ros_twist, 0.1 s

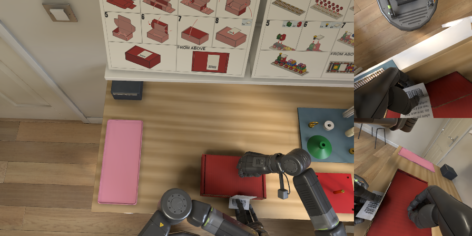R 520 -117 88, -13 2 -99, 4 100 2, 0, tips 15 45 123, 21 55 126, 3 47 123, -12 50 121, -28 53 109. L 419 -118 40, 86 38 -34, 31 14 94, 9, tips 15 -37 123, 21 -59 125, 4 -63 124, -13 -62 122, -27 -65 109. Base. Camera 309 81 1163, 32 8 -94, 23 -97 -1

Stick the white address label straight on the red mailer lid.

right_twist: {linear: {x: -0.095, y: -0.019, z: -0.005}, angular: {x: 0.00, y: 0.00, z: 0.00}}
right_gripper: {position: 0.001}
right_thumb: {thumb_x: 0.000, thumb_y: 0.000, thumb_z: 0.000}
right_index: {index_x: 0.000, index_y: 0.000, index_z: 0.000}
right_middle: {middle_x: 0.000, middle_y: 0.000, middle_z: 0.000}
right_ring: {ring_x: 0.000, ring_y: 0.000, ring_z: 0.000}
right_little: {little_x: 0.000, little_y: 0.000, little_z: 0.000}
left_twist: {linear: {x: 0.000, y: 0.000, z: 0.000}, angular: {x: 0.00, y: 0.00, z: 0.00}}
left_gripper: {position: 0.013}
left_thumb: {thumb_x: 0.002, thumb_y: 0.017, thumb_z: 0.006}
left_index: {index_x: 0.000, index_y: 0.000, index_z: 0.000}
left_middle: {middle_x: 0.000, middle_y: 0.000, middle_z: 0.000}
left_ring: {ring_x: 0.000, ring_y: 0.000, ring_z: 0.000}
left_little: {little_x: 0.000, little_y: 0.000, little_z: 0.000}
cmd_vel: {linear: {x: 0.000, y: 0.000}, angular: {z: 0.00}}
